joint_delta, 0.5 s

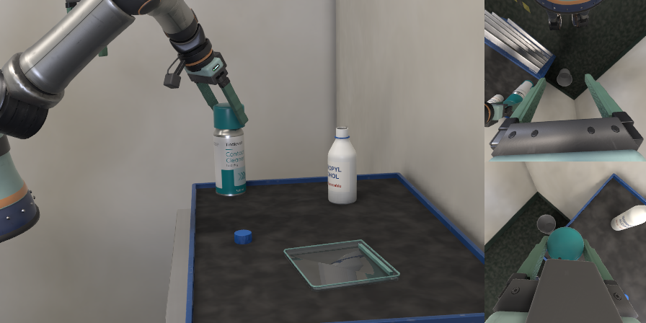R joints -26 134 29 112 -81 53 -122, 502 -299 165, 51 -6 -86, -14 -99 -1, 65. L joints 143 -1 -103 70 -36 97 -111, 344 -51 307, 0 0 -100, 0 100 0, 80. Torso joints 385. Camera -534 -1272 429, 72 65 -25, 67 -75 -4

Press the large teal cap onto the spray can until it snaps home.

R482501486513469473527498 L499499500498500501499500
